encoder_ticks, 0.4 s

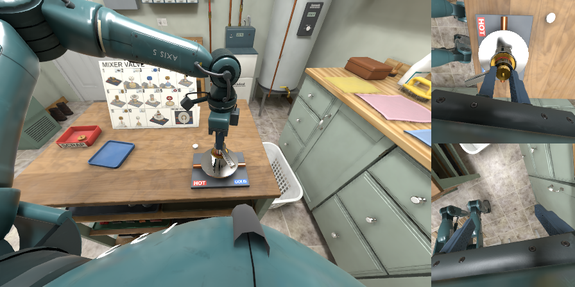R joints 27 103 -7 114 -70 104 -158, 311 -439 256, 0 0 -100, 0 -100 0, 110. L joints 118 20 -115 102 -65 72 162, 421 52 154, -1 0 -100, 100 0 -1, 25. Torso joints 339. Base. Head 10 46. Camera 109 14 469, 69 12 -72, 17 -99 0
2358,3224,1971,3344,1251,3229,254,110,3394,2278,738,3205,1307,2870,3886,25,339,0,0,2048,2158,2568

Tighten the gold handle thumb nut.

2349,3222,1979,3342,1249,3230,254,110,3386,2277,735,3206,1294,2863,3868,0,339,0,0,2048,2158,2568
